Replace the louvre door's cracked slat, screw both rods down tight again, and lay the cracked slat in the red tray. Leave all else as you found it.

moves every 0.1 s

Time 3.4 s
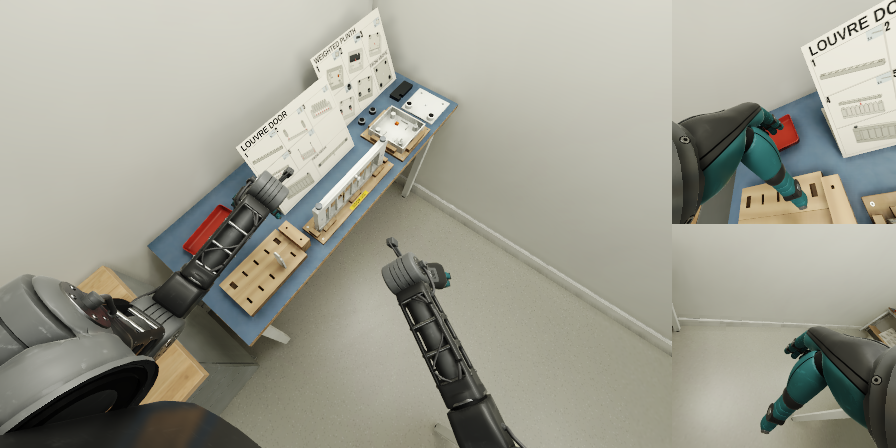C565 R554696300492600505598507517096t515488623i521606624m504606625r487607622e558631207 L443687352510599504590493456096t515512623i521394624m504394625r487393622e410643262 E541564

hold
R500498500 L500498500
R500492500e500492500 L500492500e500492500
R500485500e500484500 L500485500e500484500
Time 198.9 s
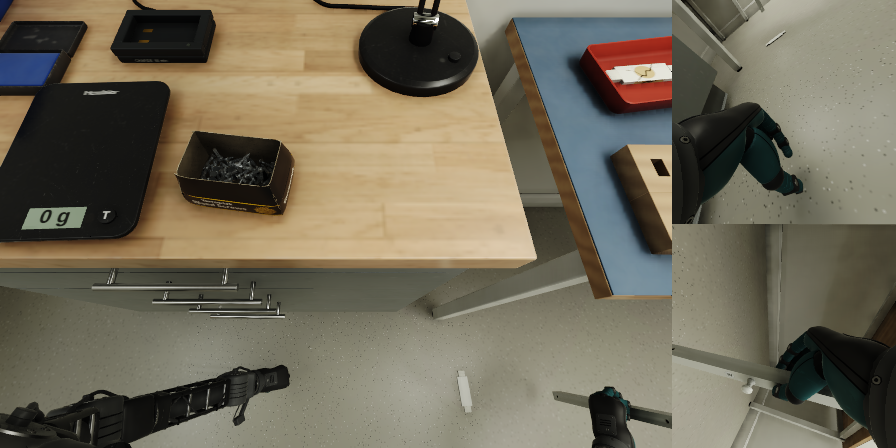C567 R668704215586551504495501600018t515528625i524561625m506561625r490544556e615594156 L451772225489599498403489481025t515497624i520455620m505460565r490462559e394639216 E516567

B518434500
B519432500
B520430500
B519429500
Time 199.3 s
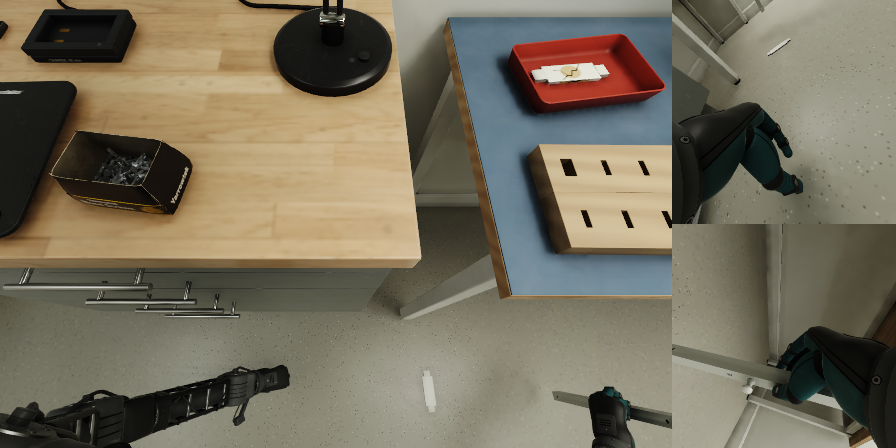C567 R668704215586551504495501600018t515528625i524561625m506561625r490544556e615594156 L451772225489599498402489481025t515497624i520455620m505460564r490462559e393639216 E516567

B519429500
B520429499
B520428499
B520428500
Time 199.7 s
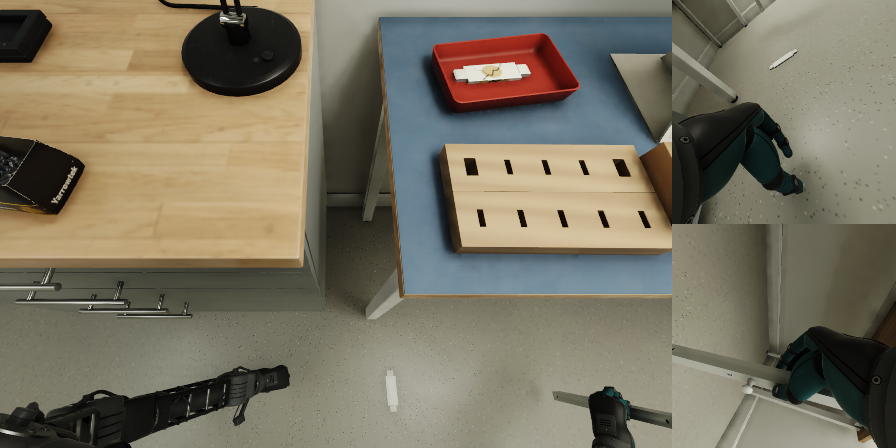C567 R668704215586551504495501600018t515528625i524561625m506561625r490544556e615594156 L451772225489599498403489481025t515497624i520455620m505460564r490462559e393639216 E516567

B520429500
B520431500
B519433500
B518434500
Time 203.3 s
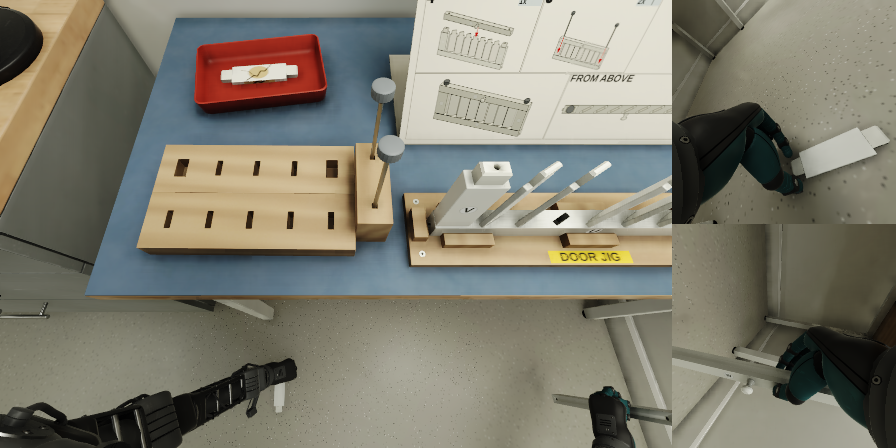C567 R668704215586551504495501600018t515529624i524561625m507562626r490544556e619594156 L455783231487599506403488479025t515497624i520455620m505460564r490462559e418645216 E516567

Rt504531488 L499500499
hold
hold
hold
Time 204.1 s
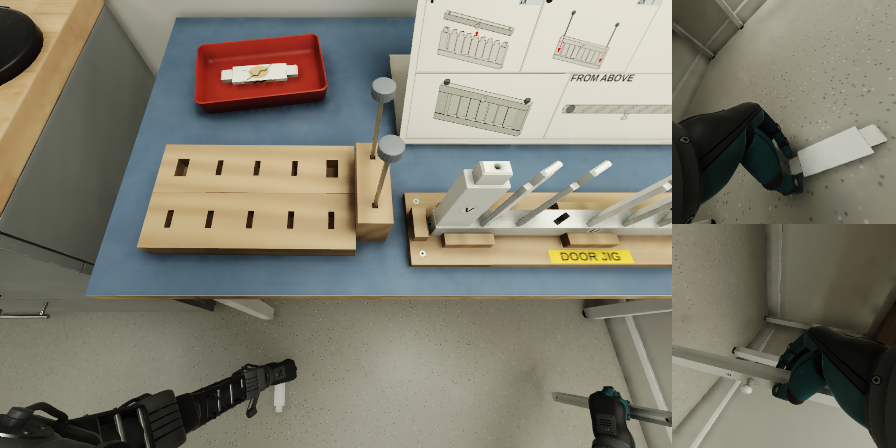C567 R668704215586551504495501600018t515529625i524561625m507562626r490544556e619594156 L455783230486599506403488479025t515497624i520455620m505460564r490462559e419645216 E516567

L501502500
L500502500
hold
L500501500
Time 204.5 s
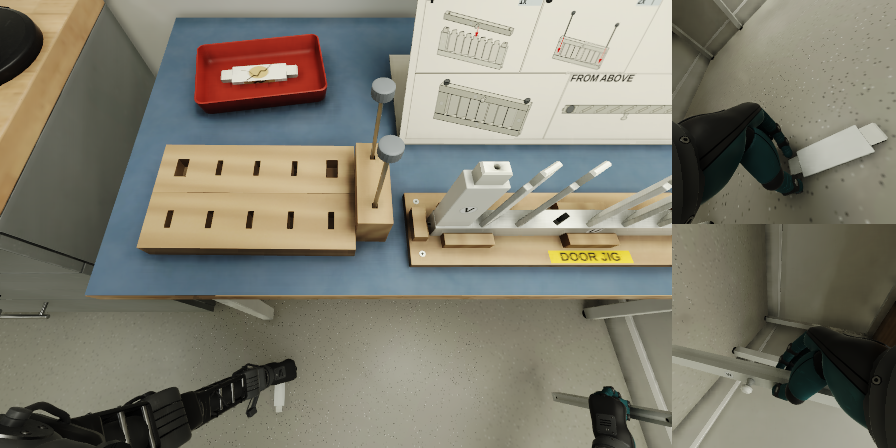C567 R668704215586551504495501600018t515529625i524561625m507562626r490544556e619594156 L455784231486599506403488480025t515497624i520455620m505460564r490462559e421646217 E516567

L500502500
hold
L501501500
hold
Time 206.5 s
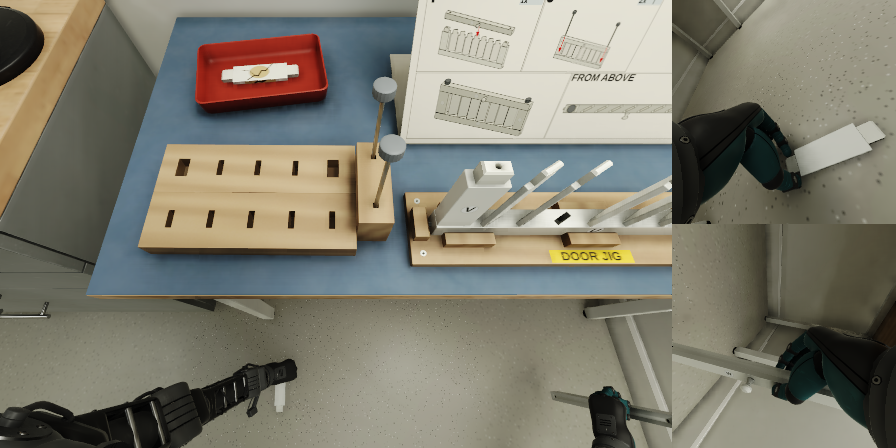C567 R668704215586551504495501600018t516529625i524562625m507562626r490544556e619594156 L454785230486599506403488480021t515492624i520453619m505460564r490462559e425646219 E516567

Lt500491500i503492505
Rt503531488i497486495m498486494 Lt499489499i503498503
Lt498486499i501503501
Lt498486499i500504501
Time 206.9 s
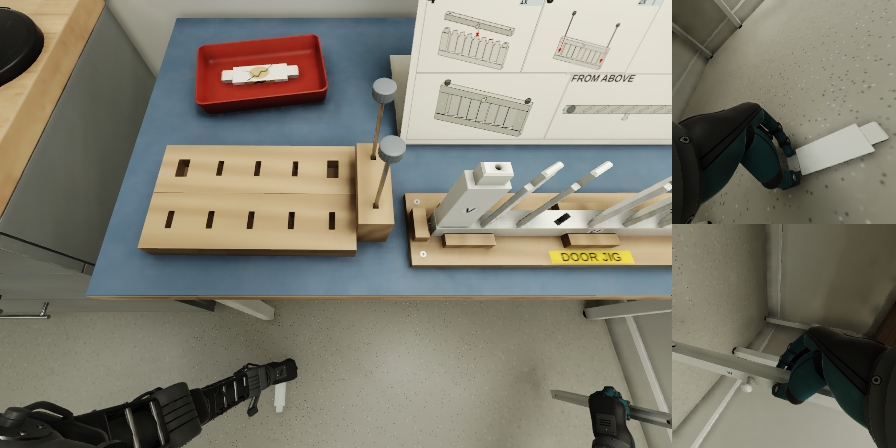C567 R668704215586551504495501600018t516529624i523562625m506562626r490544556e619594156 L455785231486599506403487479016t515488624i522455620m505460564r490462559e425646219 E516567

Lt498486500i498503501
Lt498487500i498502500
Rt503532487m500485493
hold
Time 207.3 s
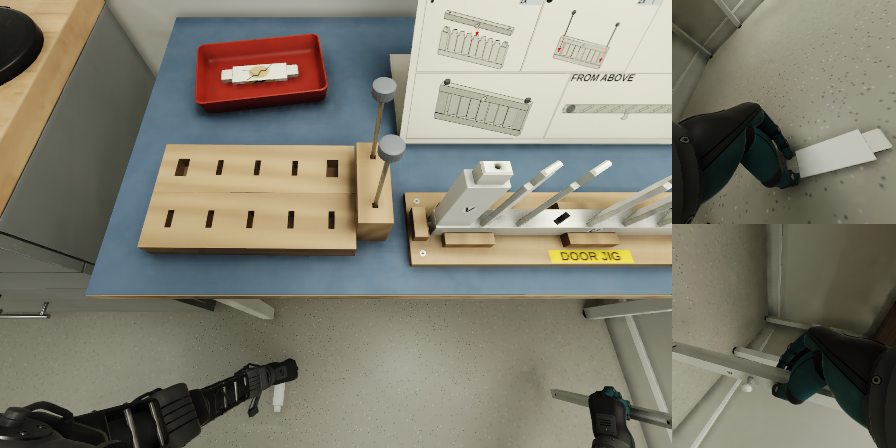C567 R668704215586551504495501600018t516529624i523562625m507562626r490544556e619594156 L455785230486599506403487479014t512487625i520457620m505460564r490462559e425646219 E516567

Lt505498499i502493501
Lt507500499i503491502
Rt502531488 Lt509502499i503491501
L499500500t510503500i503492501
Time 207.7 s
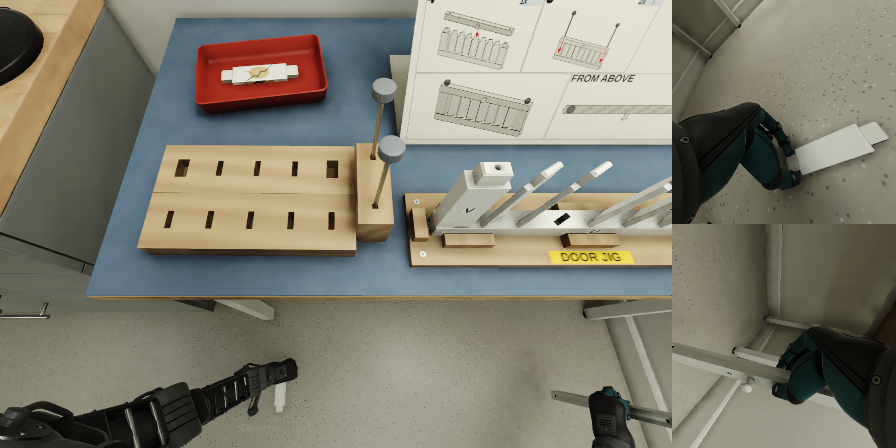C567 R668704215586551504495501600018t516529624i524562625m508562626r490544556e619594156 L455785231486599506403487480017t516488624i522452619m505460564r490462559e425646219 E516567

L499498498t509503501i501494502
L499497497t506500501i498498503
L500496497t497498501i497508499
L500496500t493497500i497509499
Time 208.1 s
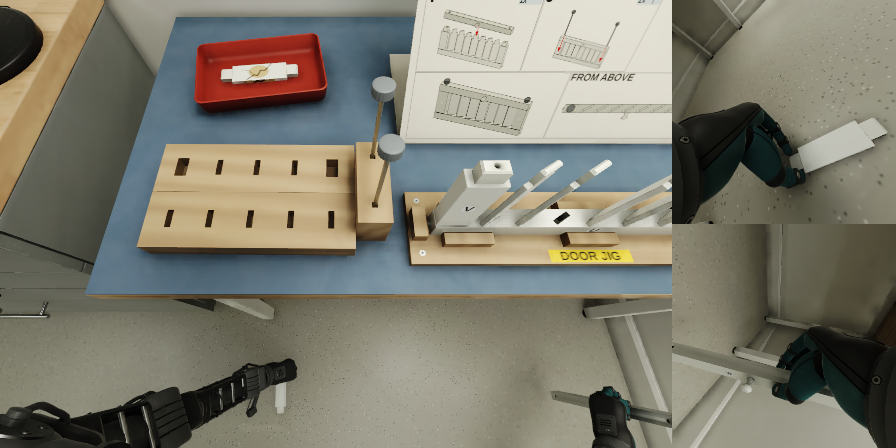C567 R668704215586551504495501600018t516529624i524562625m508562626r490544556e619594156 L455784230486599506403488480017t521489625i520453620m505460564r490462559e421646217 E516567

L501495501t493498500i499509498
L501493502i500501500
L500492500i501498500
L499493499
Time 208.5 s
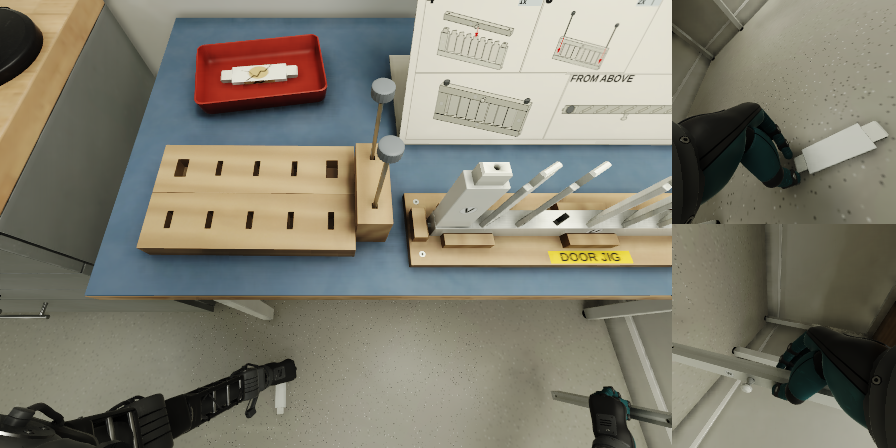C567 R668704215586551504495501600018t516529624i524562625m508562626r490544556e619594156 L455781231486599506403488480014t516487625i520456620m505460564r490462559e415644215 E516567

L500494499
hold
hold
Rt502530488i498486495
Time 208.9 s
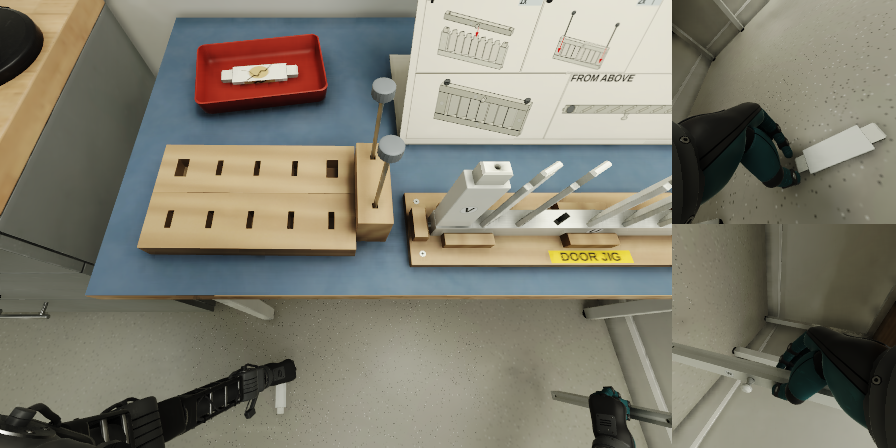C567 R668704215586551504495501600018t516529624i524562625m508562626r490544556e619594156 L455780231486599506403488480015t515487625i520455620m505460564r490462559e412644214 E516567

hold
hold
hold
L499500500
hold
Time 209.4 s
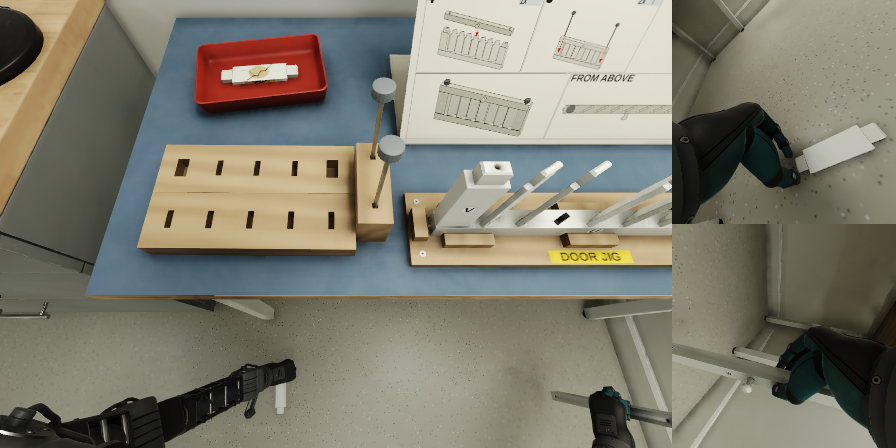C567 R668704215586551504495501600018t516529624i524562625m508562626r490544556e619594156 L454780231486599506403488480015t515487625i520455620m505460564r490462559e412644214 E516567

hold
Lt500496500i500502498
Lt500511500i500503496
Lt500517500i500503496
L500500500i500503496
hold
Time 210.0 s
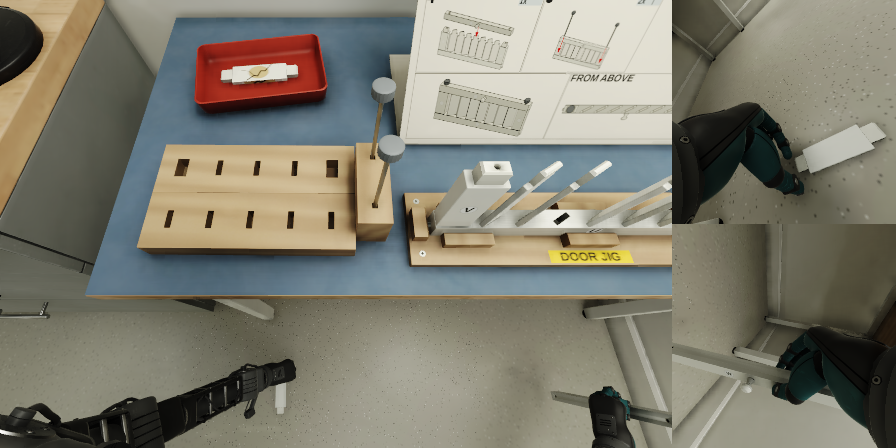C567 R668704215586551504495501600018t516529624i524562625m508562626r490544556e619594156 L454780230486599506403488480027t515501625i520459615m505460564r490462559e412644214 E516567

hold
hold
hold
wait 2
L502502500500499503500
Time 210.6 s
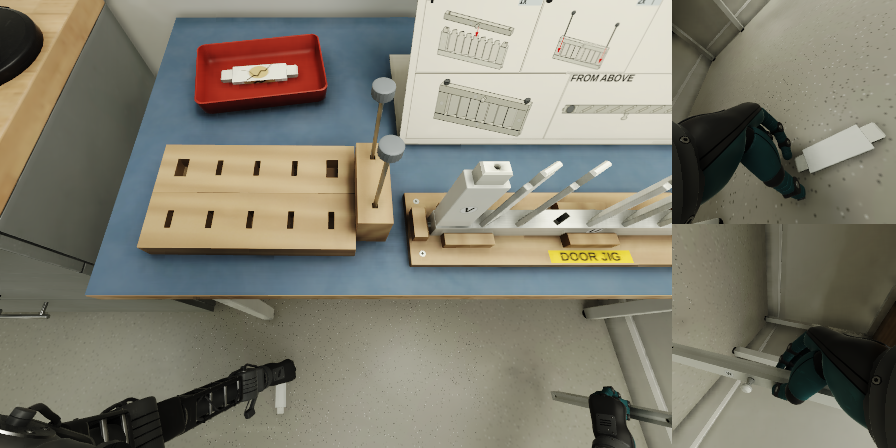C567 R668704215586551504495501600018t516529624i524562625m508562626r490544556e619594156 L454780230486599506403487479029t515504625i520460614m505460564r490462559e412644214 E516567

L503504500499499506500
L506505499498498509500
L507506500498498510500
L506507499498499508500
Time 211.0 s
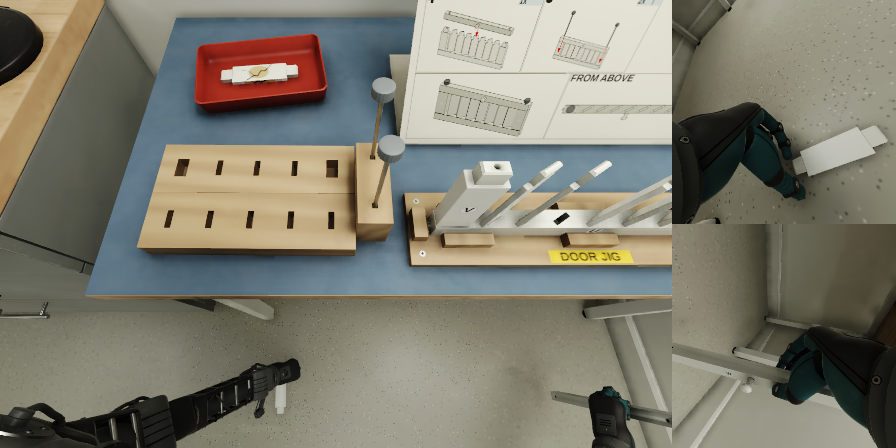C567 R668704215586551504495501600018t516529624i524562625m508562626r490544556e619594156 L456782230473596503406475478029t515504625i520460614m505460564r490462559e416645214 E516567

L504506499498499506500
L501506500499499504500
L500506500
L499507501
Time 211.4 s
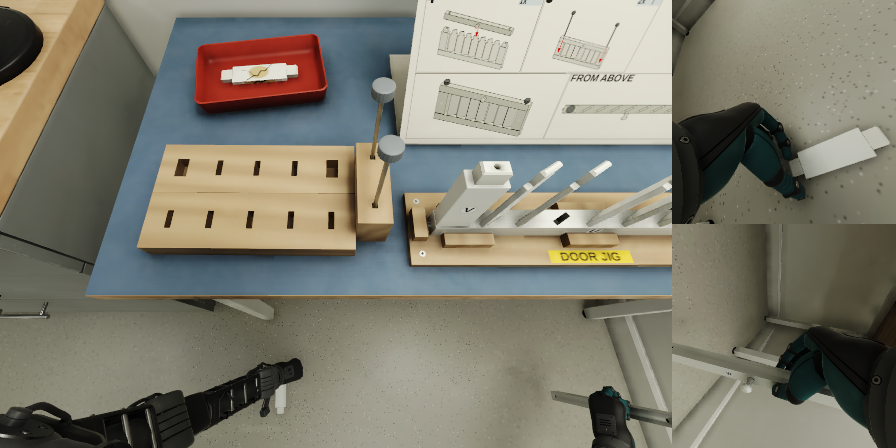C567 R668704215586551504495501600018t516529624i524562625m508562626r490544556e619594156 L456785230469595502407470477029t515504625i520460614m505460564r490462559e423646216 E516567

L501506500
hold
L501501500
Ri498487496
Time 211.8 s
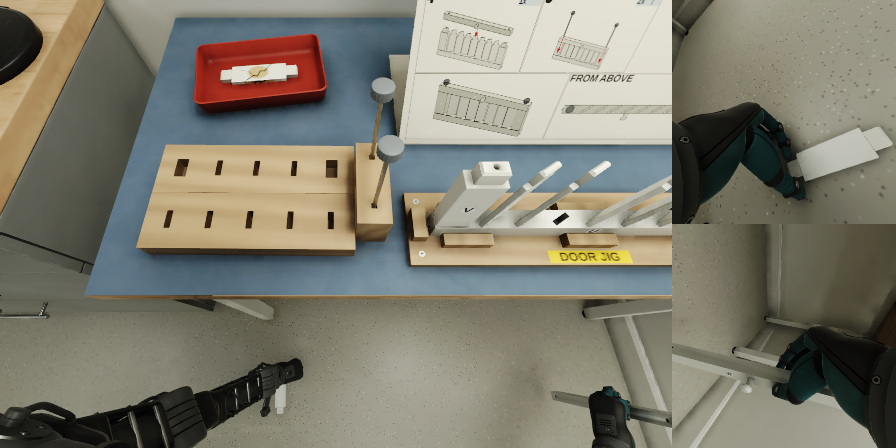C567 R668704215586551504495501600018t516529624i524562625m508562626r490544556e619594156 L456786230469595502407470477029t515504625i520460614m505460564r490462559e427646217 E516567

L499500500
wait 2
Rt502529489
hold
Lt500487500
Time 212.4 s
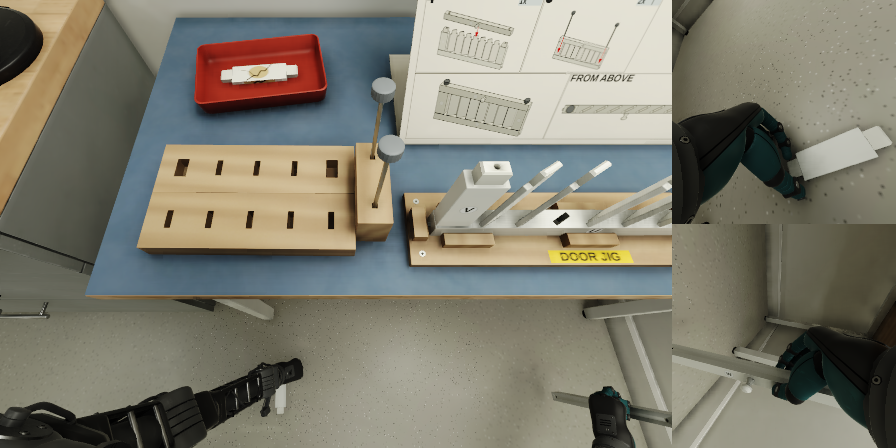C567 R668704215586551504495501600018t516529624i524562626m508562626r490544556e619594156 L456786230469595502407470477029t515504625i520460614m505460564r490462559e427646217 E516567

Rt502528490i498488496m498486494
hold
hold
Lt499498499
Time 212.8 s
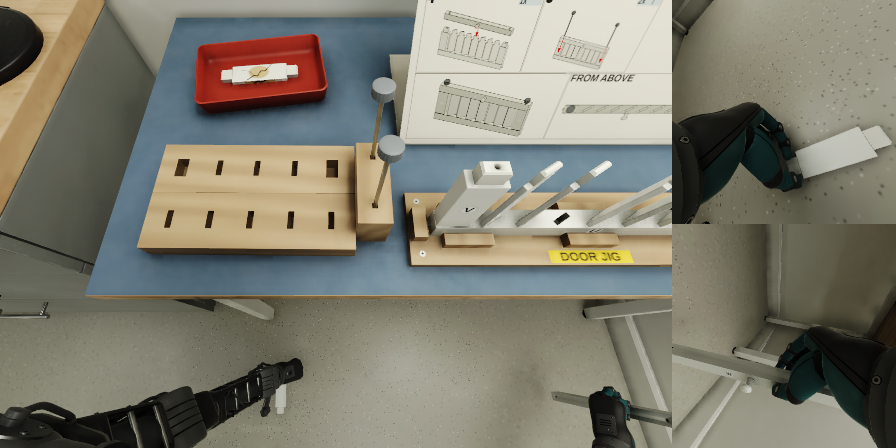C567 R668704215586551504495501600018t516529625i524562626m507562626r490544556e619594156 L456786230469595502407470477017t515492625i520460614m505460564r490462559e427646217 E516567

hold
Lt499498499
Rt501527490i498489496 Lt499500499i500502500
Lt500502500
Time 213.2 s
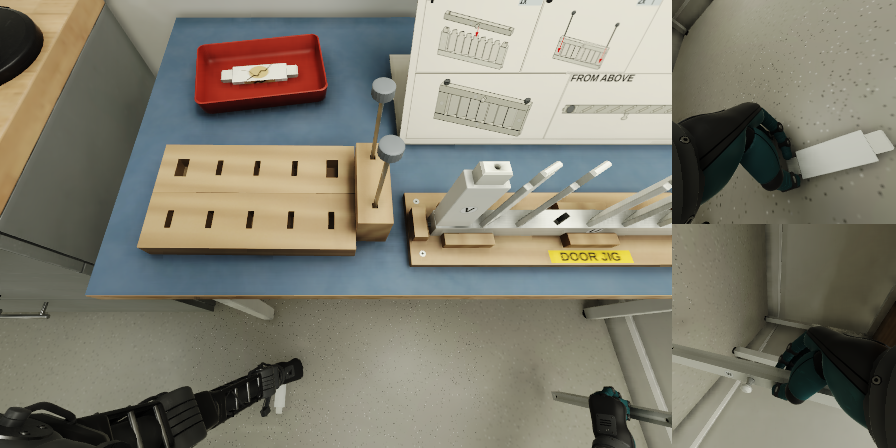C567 R668704215586551504495501600018t516529625i524562626m507562626r490544556e619594156 L456786230469595502407470477016t514491624i520460614m505460564r490462559e427646217 E516567

Lt501500501
Rt502528489i498488496 Lt502496501
Lt503492502i500500499
Rt502529489m498485493 Lt503491502i500499500
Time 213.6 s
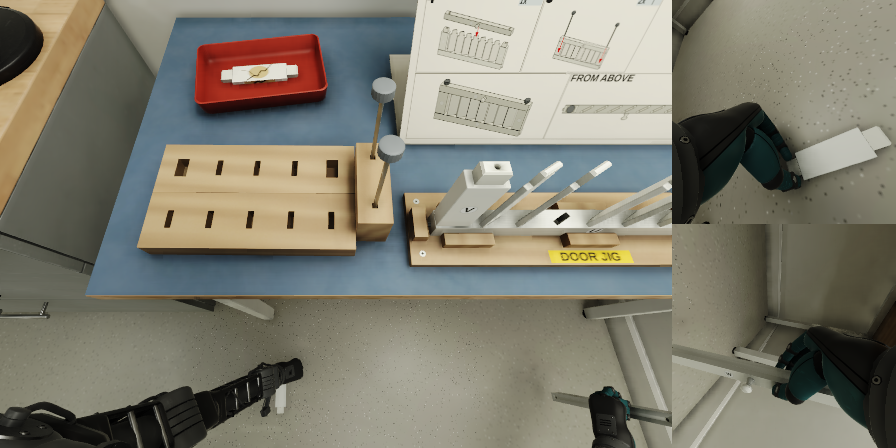C567 R668704215586551504495501600018t516529624i525562625m507562626r490544556e619594156 L456786230469595502407470477016t515491625i520461614m505460564r490462559e427646217 E516567

Lt503514499i500498499
Lt503519497
hold
Lt498503499i500501500
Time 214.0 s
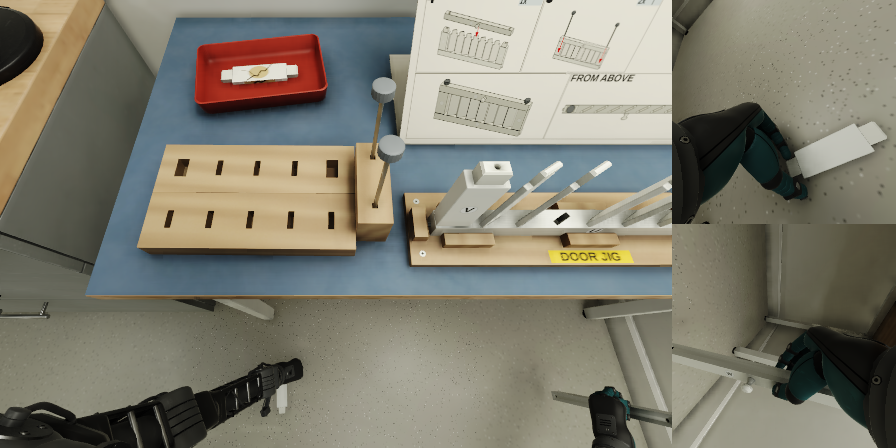C567 R668704215586551504495501600018t515529624i525562626m506562626r490544556e619594156 L456786230469595502407470477030t518504624i520460613m505460564r490462559e427646217 E516567

Rt502530489i497487496 Lt497494501i500501501
Lt497491501
Lt499493500
Lt500495500
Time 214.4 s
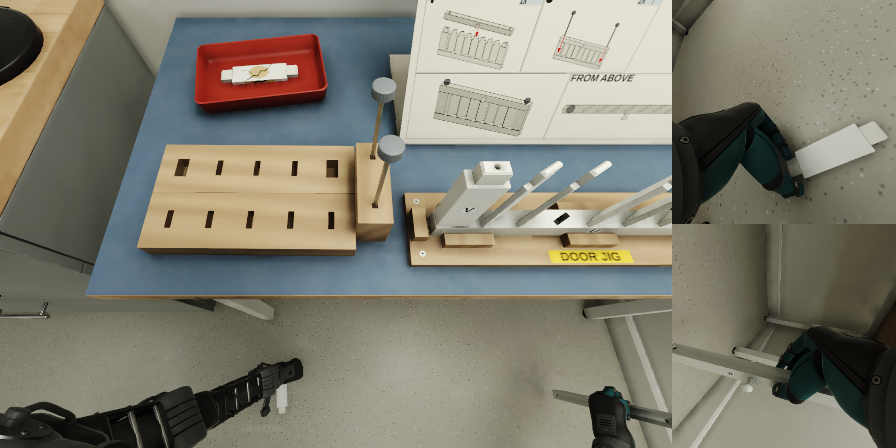C567 R668704215586551504495501600018t515529625i524563626m505562626r490544556e619594156 L456786230469595502407470477024t515499624i520460614m505460564r490462559e427646217 E516567

Rt502528489i498486495 Lt500497500
hold
hold
hold
hold
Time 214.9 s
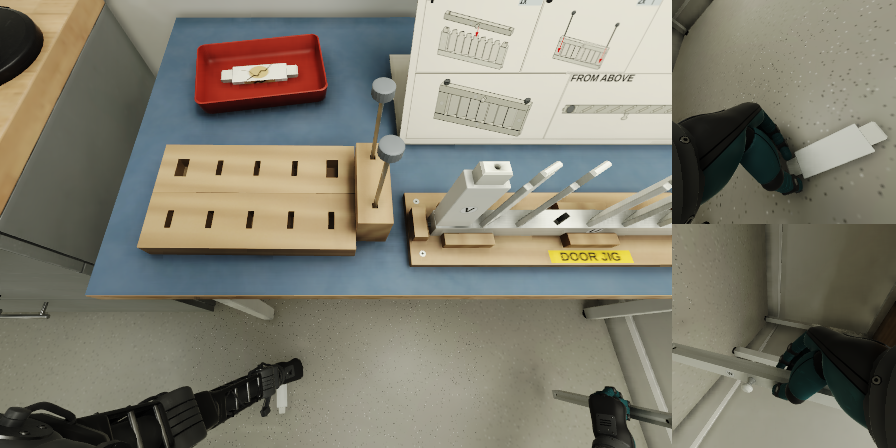C567 R668704215586551504495501600018t515529625i524563626m505562626r490544556e619594156 L456786230469595502407470477021t515496624i520460614m505460564r490462559e427646217 E516567

L500501500
hold
L501501500
hold
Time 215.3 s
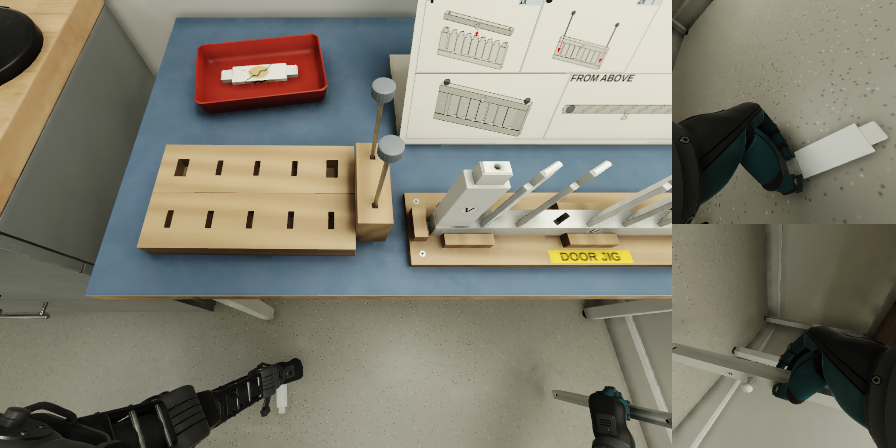C567 R668704215586551504495501600018t515529625i524563626m505562626r490544556e619594156 L456787230469595502407470477021t515496624i520460614m505460564r490462559e428646218 E516567

hold
L500501500
hold
Rt501528489 L501501500
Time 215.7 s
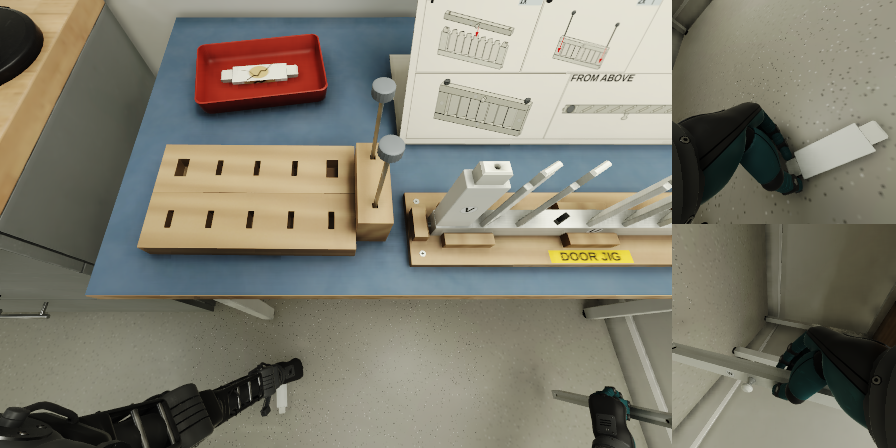C567 R668704215586551504495501600018t515529625i524563626m505562626r490544556e619594156 L456787230469595502407470477021t515496624i520460614m505460564r490462559e430646218 E516567

hold
L500501500
hold
L499501500
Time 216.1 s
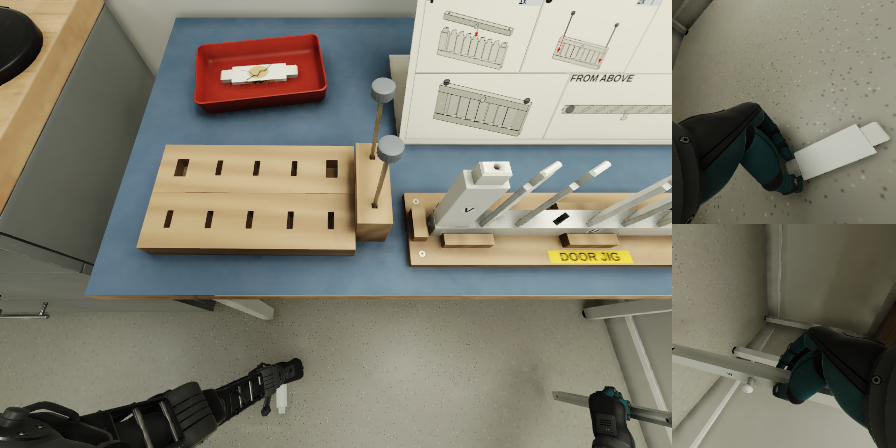C567 R668704215586551504495501600018t515529624i524562626m505562626r490544556e619594156 L457787230469595502407471477021t515496624i520461614m505460564r490462559e431646219 E516567

L499500500i500499500
Li500498501
Li500497501
Li500498502
hold
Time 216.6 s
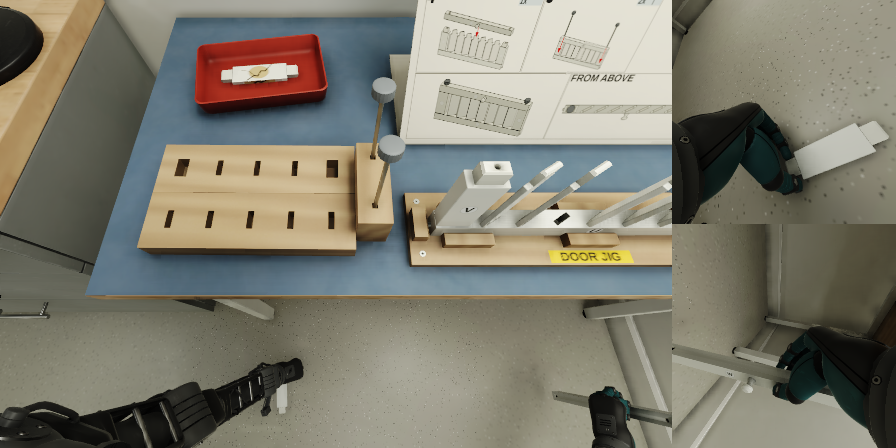C567 R668704215586551504495501600018t515529624i524562626m505562626r490544556e619594156 L456787230469595502407470477021t515496624i520460613m505460564r490462559e431646219 E516567

hold
Lt500493500
hold
Li501498502
Lt500492500
Lt500490500
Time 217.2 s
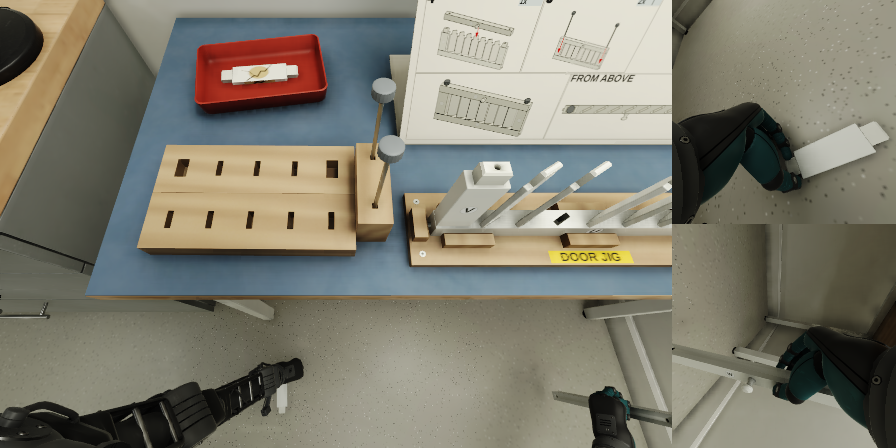C567 R668704215586551504495501600018t515529624i524562626m505562626r490544556e619594156 L456787230469595502407470477017t515492624i520460614m505460564r490462559e431646219 E516567

Lt499490501i500498501
Lt500490501i500498500
Lt501491501
Lt502493501i500500499
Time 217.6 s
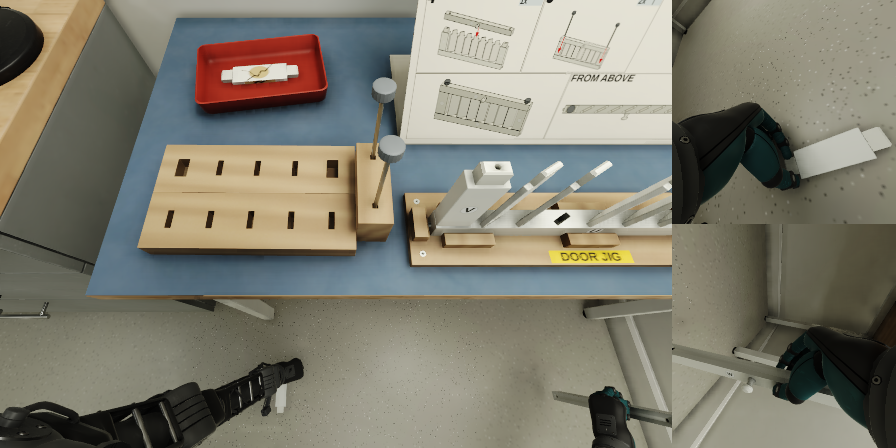C567 R668704215586551504495501600018t515529624i524562626m505562626r490544556e619594156 L456787230469595502407470477016t513490625i520459614m505460564r490462559e431646219 E516567

Lt504496501i500501500
Lt505498501i500503500
Lt506500501i500504500
L499500499t507497500i500504499
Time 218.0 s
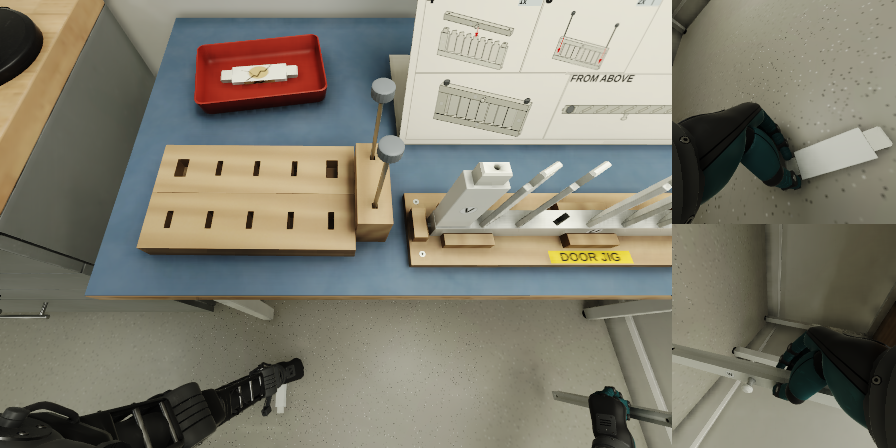C567 R668704215586551504495501600018t515529624i524562626m505562626r490544556e619594156 L457787230469595502407470477017t514493626i520461614m505460564r490462559e431646219 E516567

hold
Lt504494500i500501499
Lt501495500i500500498
Lt499495500i500499498
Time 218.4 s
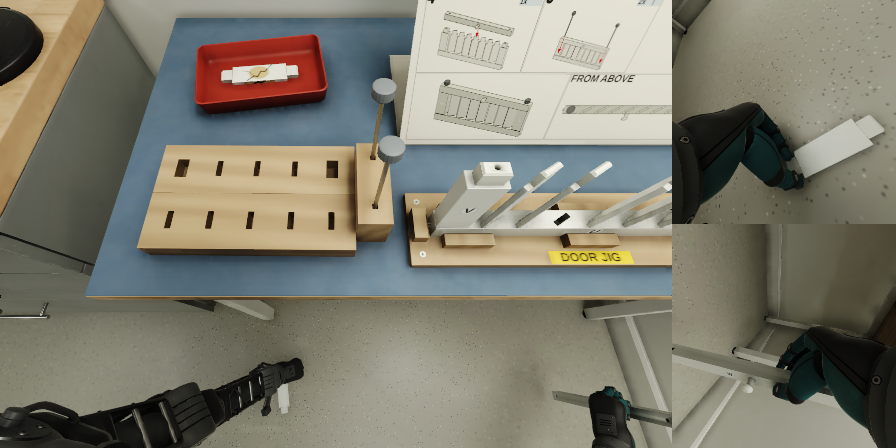C567 R668704215586551504495501600018t515529624i524562626m505562626r490544556e619594156 L456787230469595502407470477017t517493626i520461614m505460564r490462559e431646218 E516567

Lt497495500i500499498
Lt496495499i500499498
Li500500499
Rt500528490 Lt497495499i500501501
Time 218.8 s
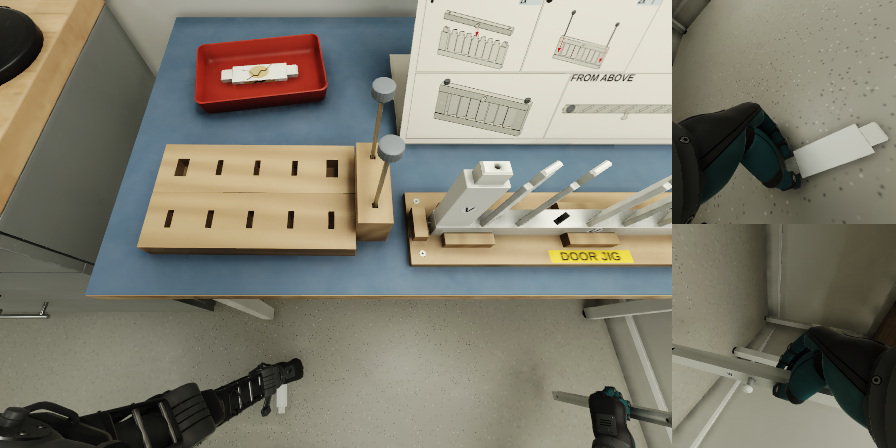C567 R668704215586551504495501600018t515529624i524562626m505562626r490544556e619594156 L456787230469595502407470477017t514491625i520459612m505460564r490462559e431646219 E516567

Li500504501
Lt499496500i499507499
Lt502496500i499507499
Lt504495500
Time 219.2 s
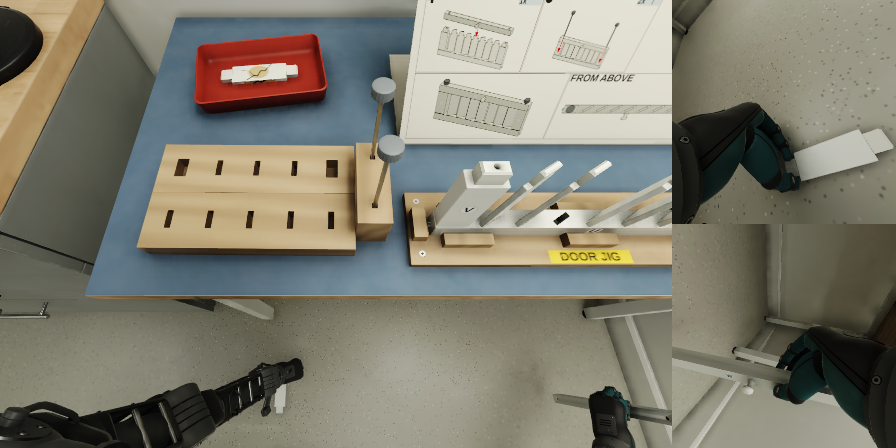C567 R668704215586551504495501600018t513529625i523562625m505562626r490544556e619594156 L456787230469595502407470477016t512493625i520462614m505460564r490462559e430646218 E516567

Rt502527490i499488496m500486493 Lt505495500i499503498
L499501500t506495500i500500498
Li501494500
L501501500i501491502
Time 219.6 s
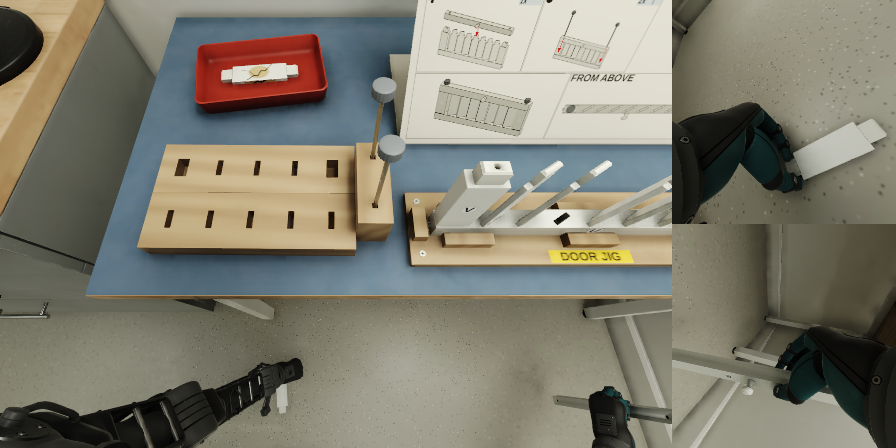C567 R668704215586551504495501600018t513529625i525562625m506562626r490544556e619594156 L456787230469595502407470477018t516494624i520462613m505460564r490462559e431646219 E516567

Rt503528490m499485493
Lt499495500i500500502
Lt498495500i500502502
L502500500t497495500i500504501
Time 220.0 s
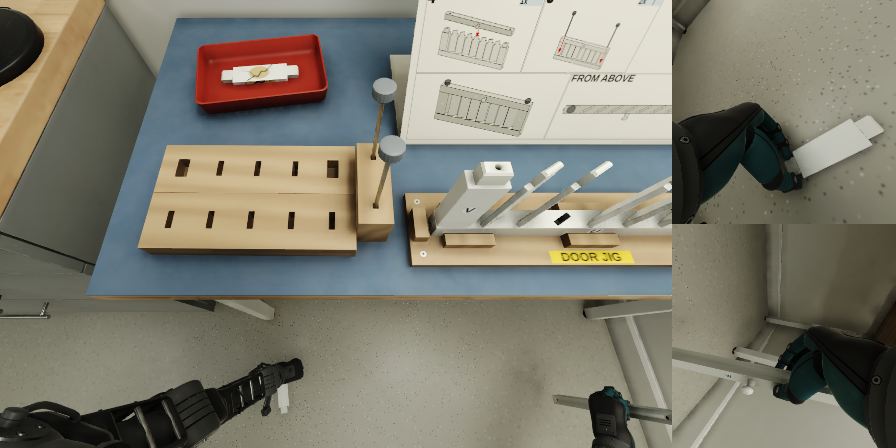C567 R668704215586551504495501600018t514529625i525562625m506562626r490544556e619594156 L456787230469595502407470477018t515494624i520461613m505460564r490462559e432646219 E516567

L501498500t496494500i500502502
L500496500i500499502
L499495500t499494500i500497501
L499494500t502495500i500496500
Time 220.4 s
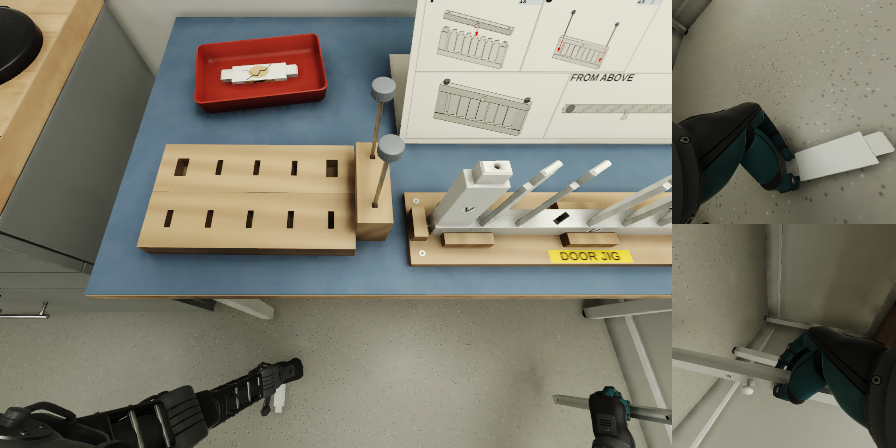C567 R668704215586551504495501600018t514529625i525562625m506562626r490544556e619594156 L456786230469595502407470477017t511492624i519460616m505460564r490462559e427646217 E516567

L500493500t504496500i501494500
L501493500t505498500i501495499
Rt504527490i497488496 L501493499t506499500i501500497
L501493500t502500500i500504498
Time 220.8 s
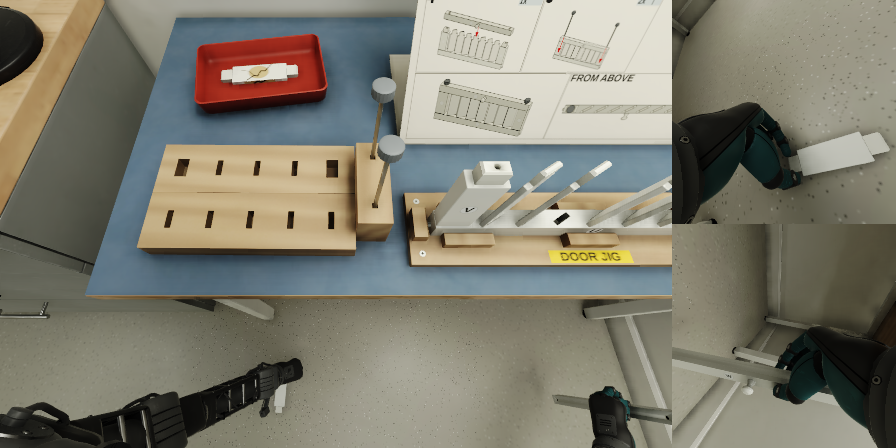C567 R668704215586551504495501600018t514529625i524562625m506562626r490544556e619594156 L456783230469595502407470477016t517489624i521455615m505460564r490462559e419645215 E516567

Rt504528489 L500495500i499505499
Rt503529489i498486495 Lt498500500
Li500502500
hold
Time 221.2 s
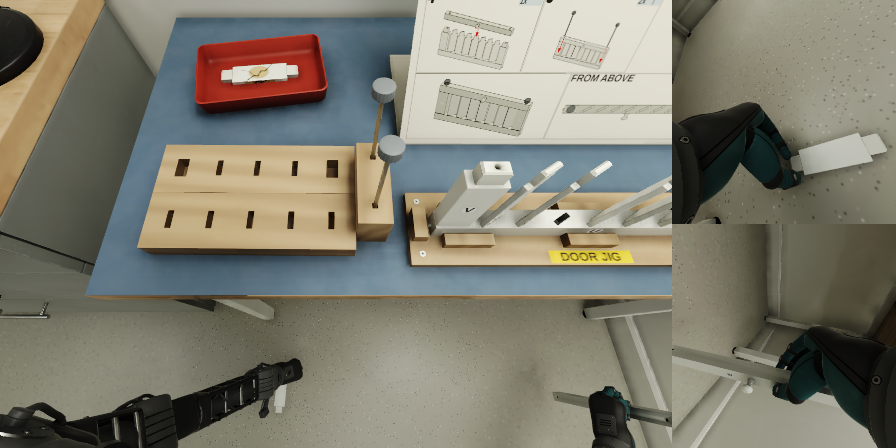C567 R668704215586551504495501600018t515529625i524562626m506562626r490544556e619594156 L456782230469595502407470477014t516489624i520460614m505460564r490462559e417645215 E516567

L500500500500501499500
L498498500500503498500
L496497500500505497500
L495496499499506496500
